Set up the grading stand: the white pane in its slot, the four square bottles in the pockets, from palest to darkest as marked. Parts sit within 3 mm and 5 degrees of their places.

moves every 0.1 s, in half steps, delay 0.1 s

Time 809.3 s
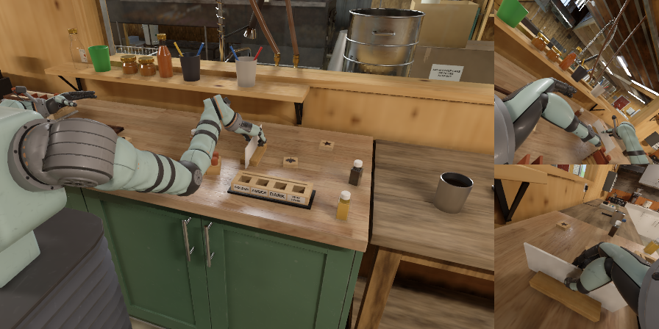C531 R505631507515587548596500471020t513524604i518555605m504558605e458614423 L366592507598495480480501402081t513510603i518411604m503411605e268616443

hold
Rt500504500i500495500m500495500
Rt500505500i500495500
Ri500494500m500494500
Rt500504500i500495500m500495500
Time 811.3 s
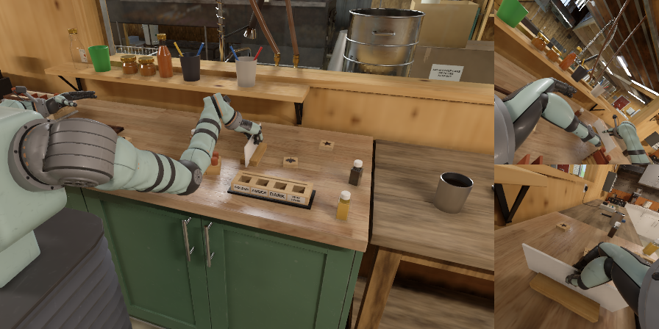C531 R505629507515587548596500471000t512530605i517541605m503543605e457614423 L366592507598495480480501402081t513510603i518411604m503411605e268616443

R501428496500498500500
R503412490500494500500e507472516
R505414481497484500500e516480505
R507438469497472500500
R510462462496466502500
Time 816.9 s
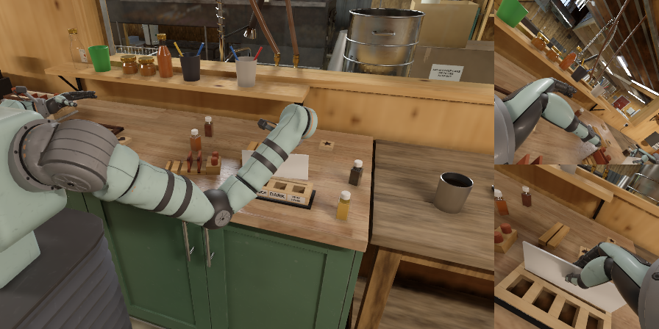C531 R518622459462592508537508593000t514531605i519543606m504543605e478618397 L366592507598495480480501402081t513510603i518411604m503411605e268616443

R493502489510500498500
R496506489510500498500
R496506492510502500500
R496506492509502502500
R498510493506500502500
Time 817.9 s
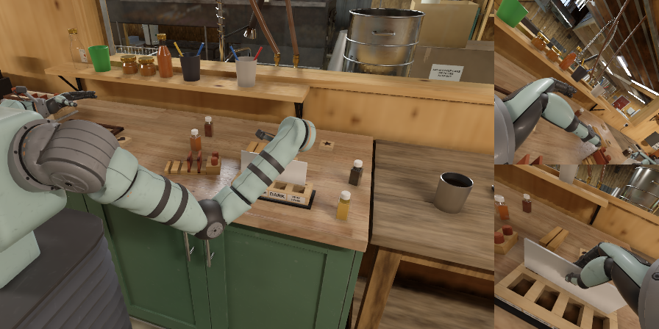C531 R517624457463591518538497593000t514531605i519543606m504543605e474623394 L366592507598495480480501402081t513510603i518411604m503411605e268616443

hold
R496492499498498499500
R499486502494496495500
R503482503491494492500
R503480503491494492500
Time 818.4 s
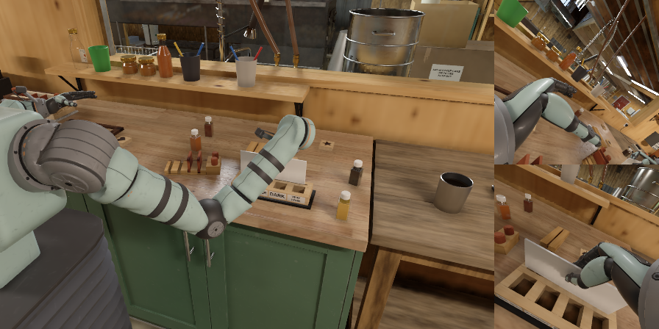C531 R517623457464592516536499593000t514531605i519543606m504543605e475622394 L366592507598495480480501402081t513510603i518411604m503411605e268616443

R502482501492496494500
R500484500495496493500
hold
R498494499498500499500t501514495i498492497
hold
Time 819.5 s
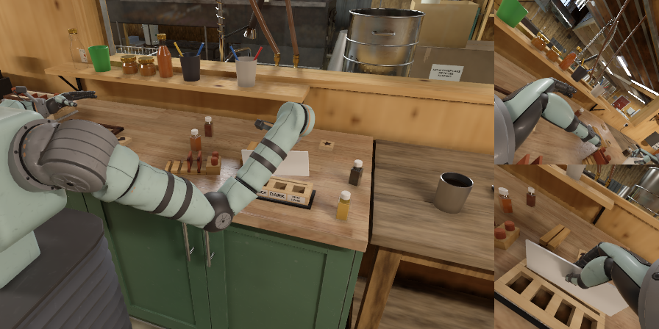C531 R518620458469595508533503595000t514532605i518543606m504543605e479619395 L366592507598495480480501402081t513510603i518411604m503411605e268616443

R502498501501496508500
R501502498
R500506500
R499506502
R500504503500500500500
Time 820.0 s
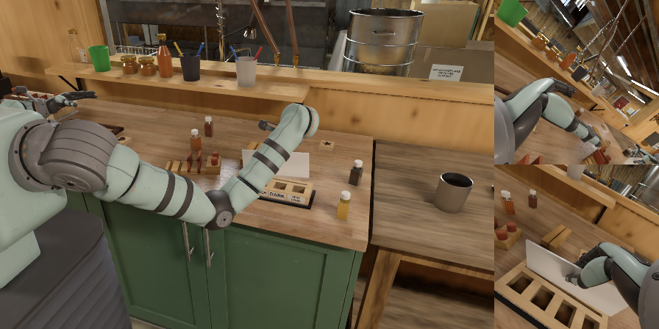C531 R518621458465593508531504595000t514532605i518543606m504543605e479618395 L366592507598495480480501402081t513510603i518411604m503411605e268616443

R500504500503500500500t500513495m500494496
R495504496506500499500
R494504492508500499500
R495504491510500498500
R495504491508500499500e484514500
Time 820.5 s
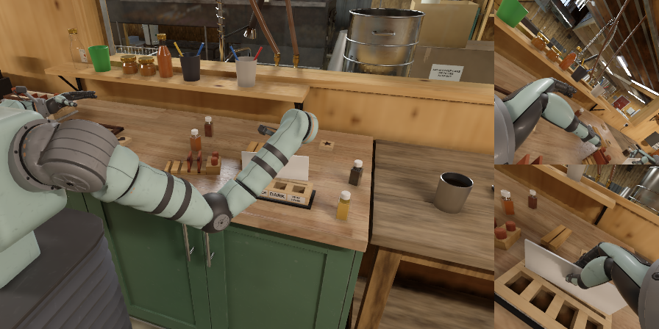C531 R518623458465593511531500595000t513531604i518543606m504543605e477620395 L366592507598495480480501402081t513510603i518411604m503411605e268616443

R495506491510500500500
R496506492509500502500
R498506493506500502500
R501508496506500502500
R501508496503500503500
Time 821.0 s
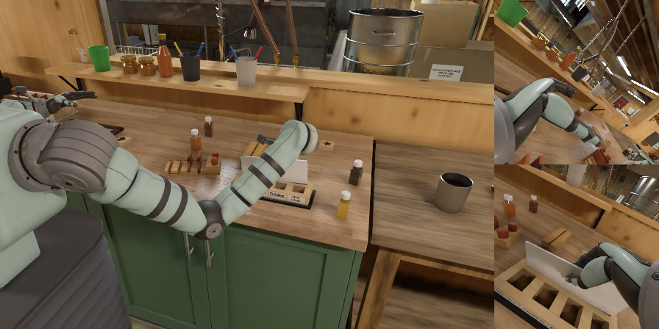C531 R517625457464592519531493595000t513531604i518543606m504543604e474624394 L366592507598495480480501402081t513510603i518411604m503411605e268616443

R500506497502500504500
R503508497501500506500
R504510495501500506500
R500496497500500500500
hold
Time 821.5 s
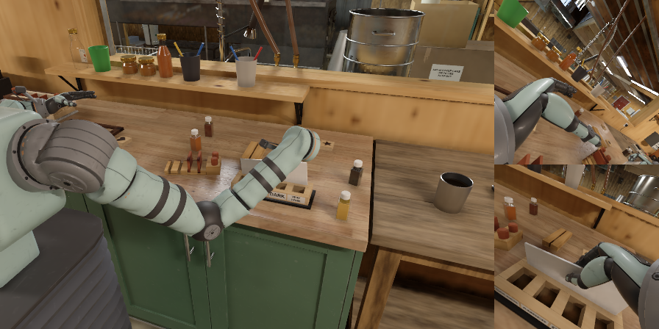C531 R517627456461590521531491595000t514532604i518543606m504543604e474624393 L366592507598495480480501402081t513510603i518411604m503411605e268616443

hold
hold
hold
hold
R498482499498500499500
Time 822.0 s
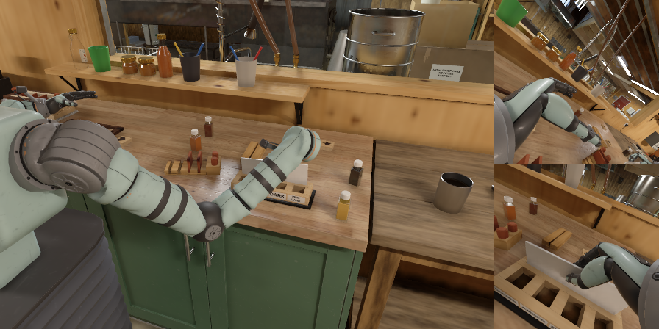C531 R518627456461590520531492595000t513532604i518543606m504543604e474624393 L366592507598495480480501402081t513510603i518411604m503411605e268616443

R500470500496500499500
R502466501494500498500
R502466501494500498500
R500474503493500502500
R500484503489500504500
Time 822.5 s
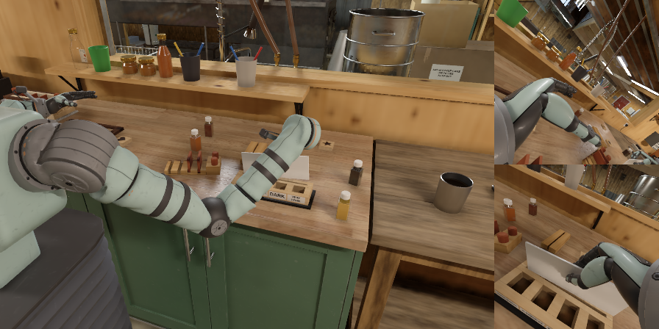C531 R518621457463591517531495595000t513532604i518543606m504543604e477621393 L366592507598495480480501402081t513510603i518411604m503411605e268616443

R499492504489500504500
R500494503492500504500m500495498
hold
R500496497498500499500
hold
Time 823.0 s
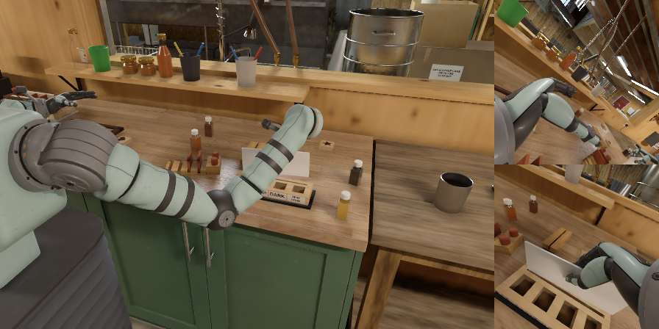C531 R518619458459591509531504595000t513532604i518543606m504543605e481617394 L366592507598495480480501402081t513510603i518411604m503411605e268616443

hold
hold
R498498499
R497502497498502496500
R497504500e489506507
R499506502500502497500e491504511
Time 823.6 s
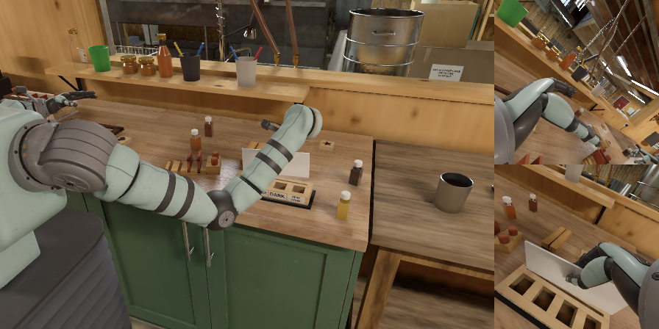C531 R518620458461592509531504595000t513532604i518543606m504543605e480617394 L366592507598495480480501402081t513510603i518411604m503411605e268616443

R499506502
R499504502
R498504499503500500500
R495504493508500499500
R493504489511500499500
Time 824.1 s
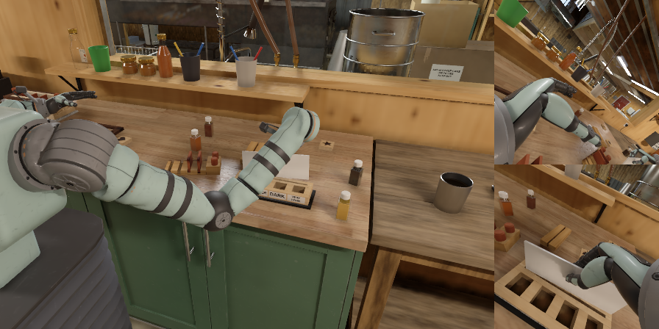C531 R518623458463592510532503595000t513532604i518543606m504543605e478620394 L366592507598495480480501402081t513510603i518411604m503411605e268616443

R495504491511500499500
R495506491510500500500
R495506493509500502500
R498506493507500501500
R499508494504500501500
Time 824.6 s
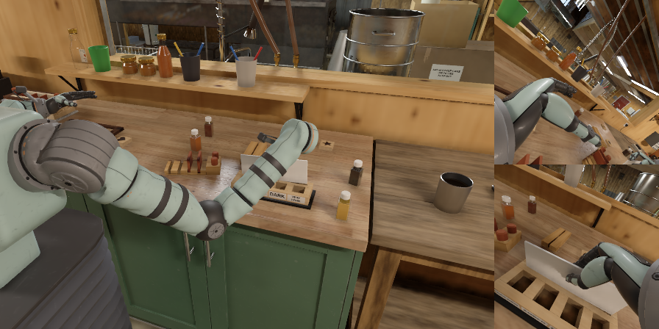C531 R517625457463591519532494594000t513532604i518543606m504543605e475623393 L366592507598495480480501402081t513510603i518411604m503411605e268616443

R501508496502500504500
R501508496503500505500
R501508498503500505500
R501508498502500504500
R503506497500500503500
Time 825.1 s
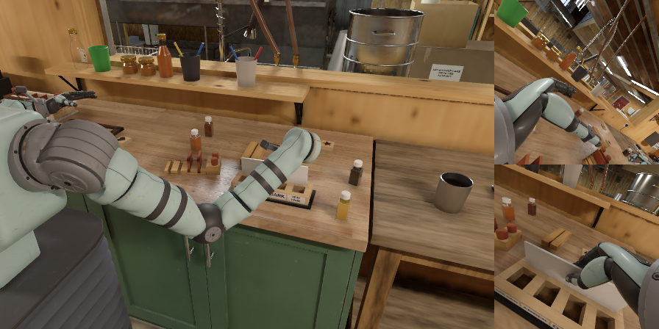C531 R518628456459589522533492594000t513532604i518543606m504543605e474624392 L366592507598495480480501402081t513510603i518411604m503411605e268616443

R500504497500500503500
R500500497
hold
hold
Rt500511496i499493497
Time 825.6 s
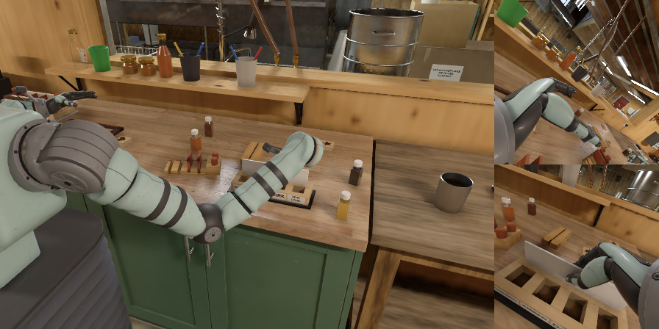C531 R518630456458588522533492594000t513532604i518543606m504543605e474624392 L366592507598495480480501402081t513510603i518411604m503411605e268616443

Rt500505499i500497499m500498499
Rt500499500i500501500m500501500
Rt500499500
Rt500498500i500502500m500502500
Rt500498500i500502500m500502500
Rt500496500i500505500m500505500
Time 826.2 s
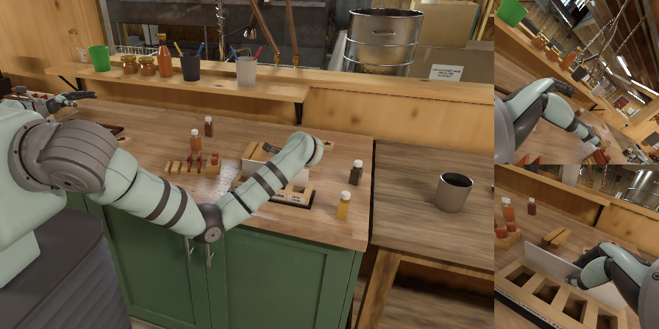C531 R518630456458588522533492594003t513529605i518545606m504545605e474624392 L366592507598495480480501402081t513510603i518411604m503411605e268616443

Rt500491500i500513500m500511500
R498498499t500490500i500513500m500512500
Rt500494500i500509499
Rm499504500
hold
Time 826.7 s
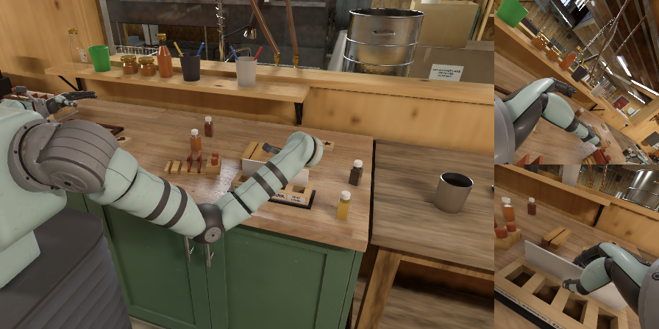C531 R518630456458588522533492594025t513520605i518558605m504558605e474625392 L366592507598495480480501402081t513510603i518411604m503411605e268616443

hold
hold
R498476499e504494508
R498454499e514486509
R500434497e524478502
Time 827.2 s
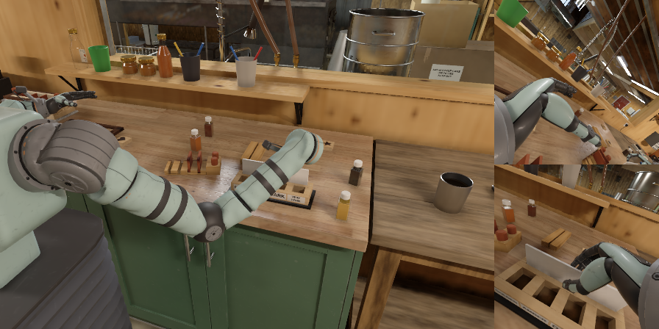C531 R518627456458588522533492594026t513520605i518559605m503558605e474624392 L366592507598495480480501402081t513510603i518411604m503411605e268616443

R501420496t500498500i500502500m500503500e533470498
R506414489502504501500t500492500i500508500m500508500e538464495
R515418479500512503500t500487500i500513500m500513500e536466488
R530442463499522502500t500485500i500515500m500515500e529476477
R546468450499530502500e518490471
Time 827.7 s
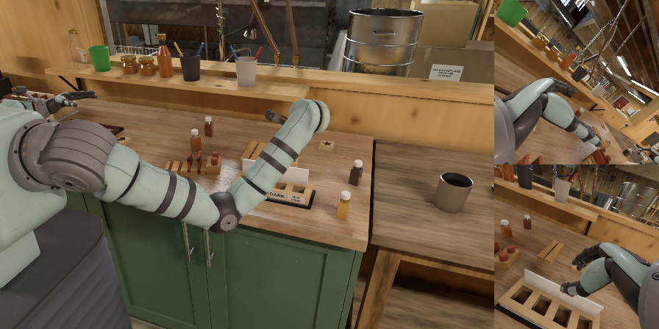C531 R521606453459588525539493592043t513511605i518568605m503568605e483616391 L366592507598495480480501402081t513510603i518411604m503411605e268616443

R552490442500534503500e508502471
R554506441500536503500e500510474
R554510441499536502500e499510476
R554512441496538502500e498508477
R554512441496538502500e498508480
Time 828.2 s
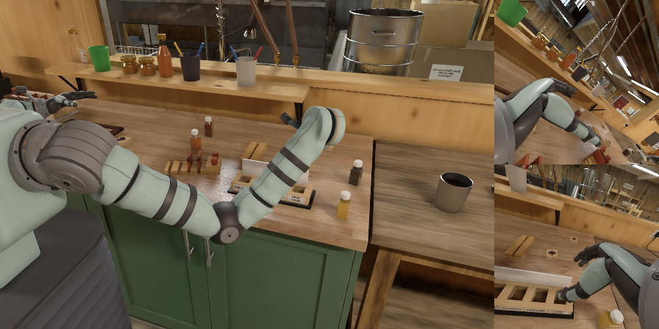C531 R536606438466587537567495574060t513503605i518576605m503576605e485616383 L366592507598495480480501402081t513510603i518411604m503411605e268616443

R552510439499536502500e498506480
R551510441499536502500e500506482
R554512441497538500500e500502484
R552512442497538500500e501502486
R551510444497536500500e503498484
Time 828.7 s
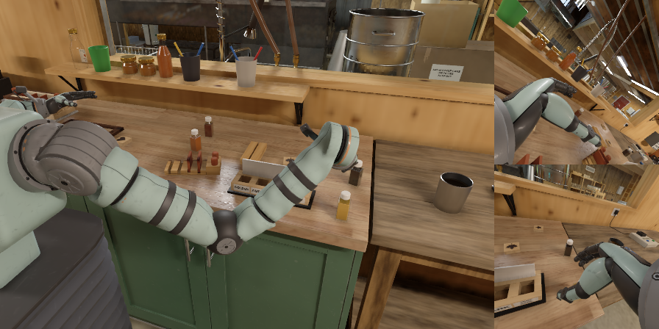C531 R552610422479587545589498546060t513503605i518576605m503576605e485618377 L366592507598495480480501402081t513510603i518411604m503411605e268616443

R549512447496534502500e504498485
R542510452497530500500e504496488
R529506464497522500500
R519502477498516499500
R509500486
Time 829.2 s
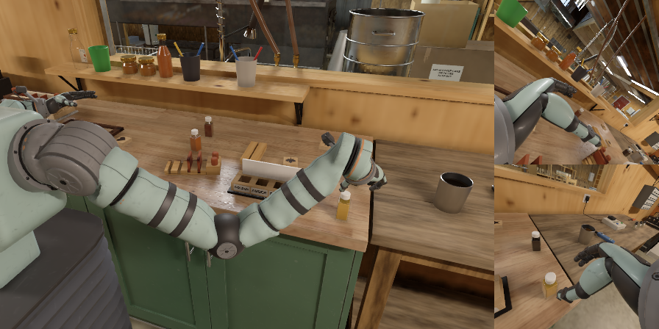C531 R564613410490587548598500521060t513503605i518576605m503576605e486617373 L366592506598495480480501402081t513510603i518411604m503411605e268616443

R501498496
hold
R497496500500500500500
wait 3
Rt500499500i499502501m500495499
Rt500495500i498506500m500481493
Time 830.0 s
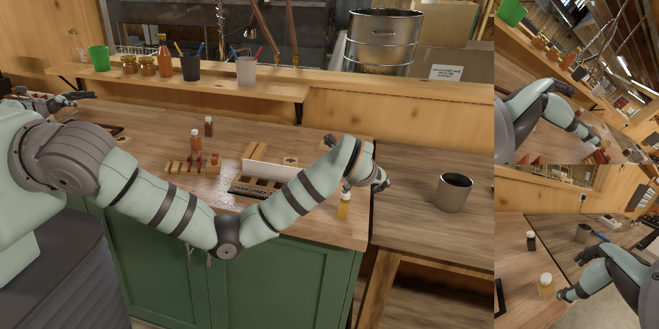C531 R565613409491587548598500519060t513503605i518576605m503576605e486617373 L366592507598495480480501402081t513510603i518411604m503411605e268616443

Rt500490499i496510499m501465474
Rt500488499i496510498m502467462
hold
Ri498504499
Rm500498494
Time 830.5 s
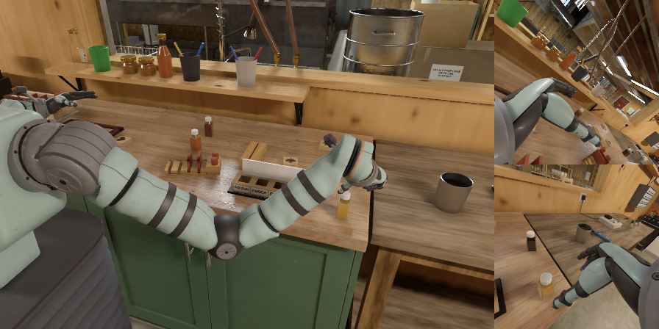C531 R565613409491587548598500519059t513490604i514588604m505537568e486617373 L366592507598495480480501402081t513510603i518411604m503411605e268616443

Rm500500496
hold
hold
hold
R492506509500502500500t500510501i500489502
R489516522500504500500t500515501i500484502
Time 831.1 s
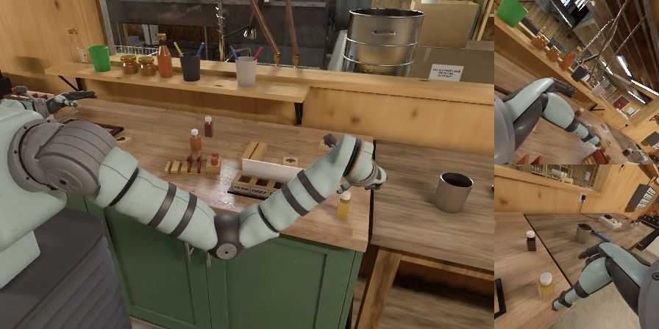C531 R564613409491587548598500518060t513490603i513589604m505537563e486617373 L366592507598495480480501402081t513510603i518411604m503411605e268616443

R488524531500506500500t500515501i500484501
R485530534500506500500t500512500i500488500
R488532531t500512500i500489500
R490530525500502500500t500505500i500497500m500500499
R492526519i500499500
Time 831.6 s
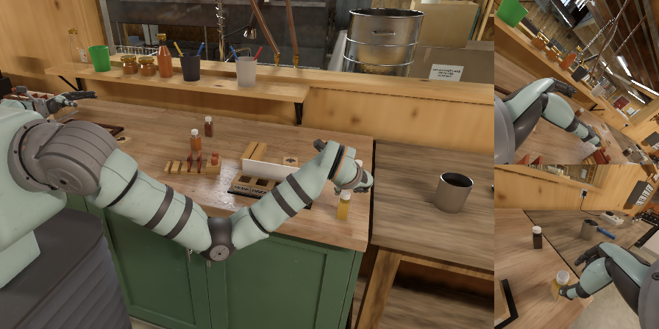C531 R562622418493588548599500514029t513511605i513567606m505537563e482622376 L366592507598495480480501402081t513510603i518411604m503411605e268616443

R496520512t500503500i500497500
R496510505
Rt500501500i500498500
Rt500507499i500493499m500500499
Rt500501500i500499500m500500501
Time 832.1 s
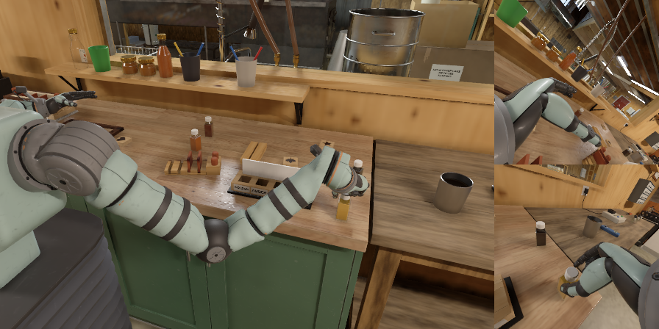C531 R561626420493588548599500514024t513513605i513565606m505537562e479624377 L366592507598495480480501402081t513510603i518411604m503411605e268616443

Rm500500501
Ri500503500m500500501
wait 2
Rt500503500i500497500
Rt500506500i500495500
hold
Rt500505500i500495500
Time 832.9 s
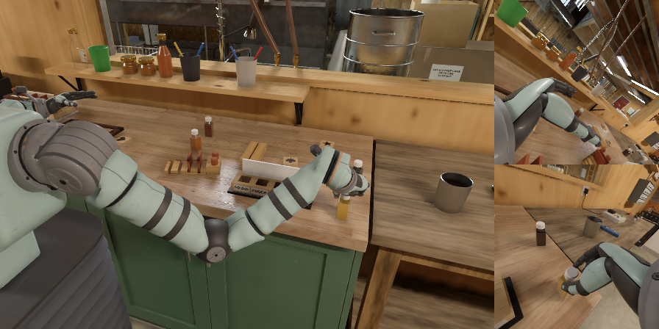C531 R561626420493588548599500514018t513518605i513561605m505537563e479624377 L366592507598495480480501402081t513510603i518411604m503411605e268616443

Rt500505500i500496500
Rt500504500i500496500
Rt500505500i500495500
Rt499500500i500499500
Rt500504499i500496499m500500499
Rt500508497i501492497m500500497
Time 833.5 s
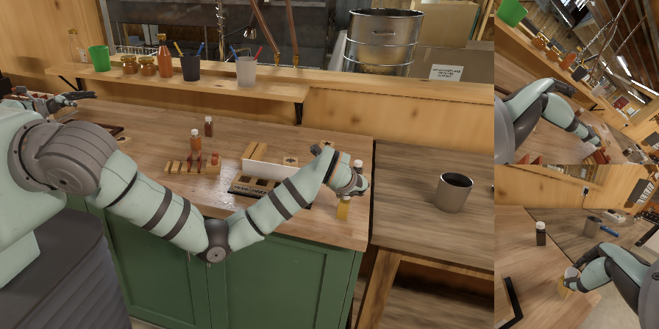C531 R561626420493588548599500514011t513523605i513557606m505537563e479624377 L366592507598495480480501402081t513510603i518411604m503411605e268616443

Rt501512497i501489497
Rt501511497m500500497
R498496499t501511497i501490497m500500497
hold
Rm500500497
R498494499
R498478499
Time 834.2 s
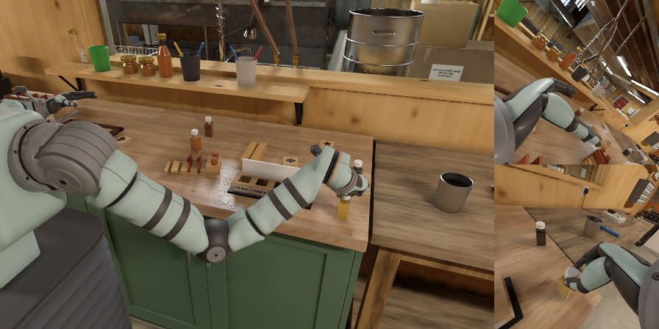C531 R561626421493588548599500514009t513525604i513555605m505537557e479624377 L366592507598495480480501402081t513510603i518411604m503411605e268616443

R498460499m500500498
R497446497
R496432499
R490416502i502489497m500501498
R478408508
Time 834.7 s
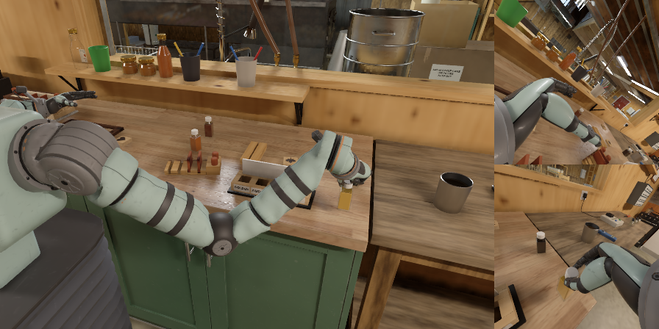C531 R561615421493588548599500514009t513525604i513555605m505537554e483619379 L367592507598495480480501402081t513510603i518411604m503411605e268616443

R455420520500498500500e508480540
R431438534500496500500
R413462543500494500500
R404484548500492500500
R403494550499492502500
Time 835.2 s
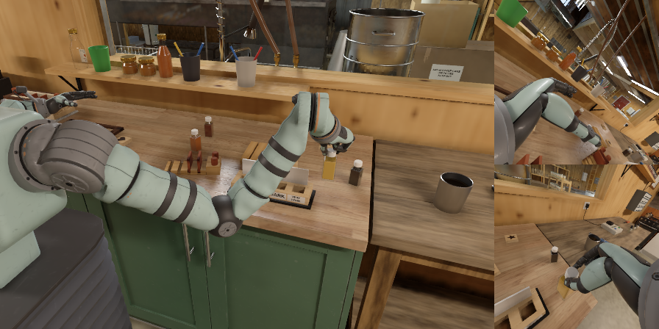C531 R544597429493587548599499516009t513525604i513555605m505538553e481618391 L366592507598495480480501402081t513510603i518411604m503411605e268616443

R403496550500494503500
R400498550500494503500
R400498550499492502500
R401498551499492502500
R403500550500492503500
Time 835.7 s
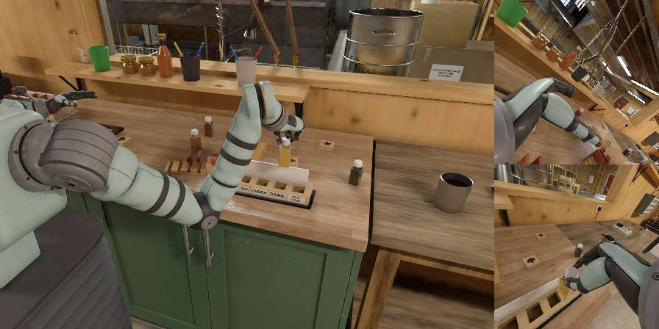C531 R518597443490588547598499522009t513525604i513555605m505538553e466624405 L366592507598495480480501402081t513510603i518411604m503411605e268616443

R408512546502494501500
R419526542500494500500
R443546529
R469560513500496503500e493540430
R487556503e502532432
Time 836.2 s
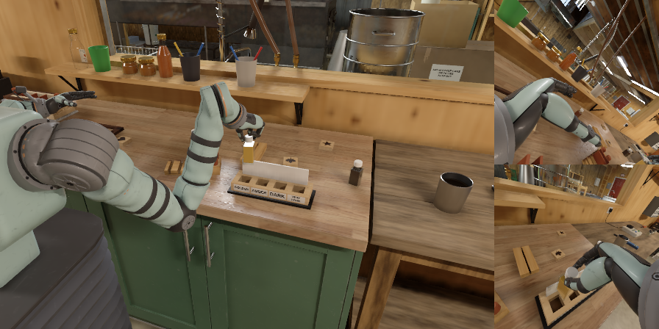C531 R497605454489588547597499525009t513525604i513555605m505538553e455632400 L366592507598495480480501402081t513510603i518411604m503411605e268616443

R496542499e502520450
R498522499
hold
hold
hold
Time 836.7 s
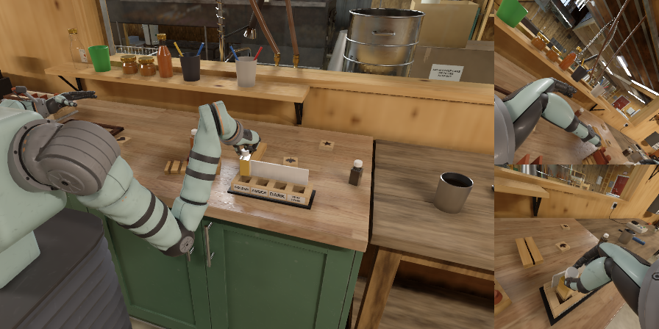C531 R496613455487588547596500526009t513525604i513555605m505538553e455635393 L366592507598495480480501402081t513510603i518411604m503411605e268616443

hold
hold
hold
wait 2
R501496498
hold
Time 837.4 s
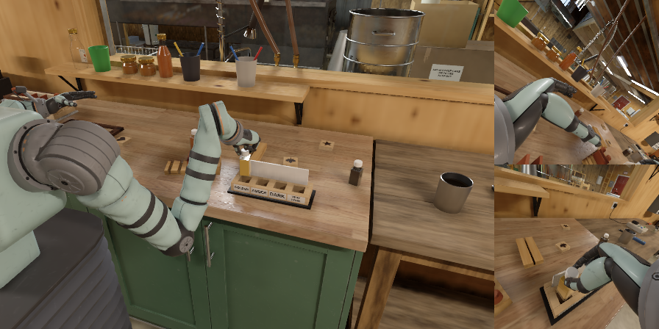C531 R496613455487588547596500527009t513525604i513555605m505538553e455635393 L366592507598495480480501402081t513510603i518411604m503411605e268616443

hold
R500498497
R500500497500504500500
R498502496500508500500
R497502497500512500500
R498504499500514500500
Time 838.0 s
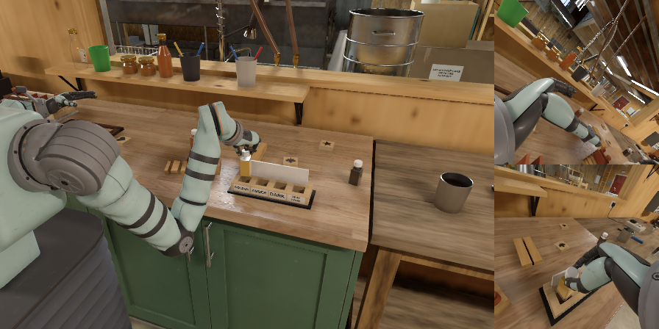C531 R497614455489588547597500524009t513525604i513555605m505538553e454636393 L366592507598495480480501402081t513510603i518411604m503411605e268616443

R498506499500514500500
R497506497500514500500t502511497i501490497
R498506499500510500500
R500508497
R500508497
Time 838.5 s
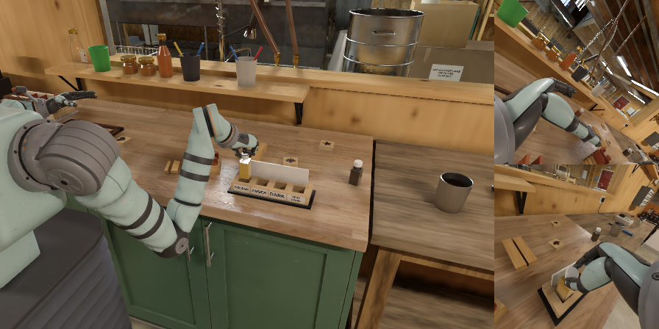C531 R496616455494588548599500512009t513525604i513555605m505538553e452637393 L366592507598495480480501402081t513510603i518411604m503411605e268616443

R500508497
R500506497
R500506497
R500508497
R500508497
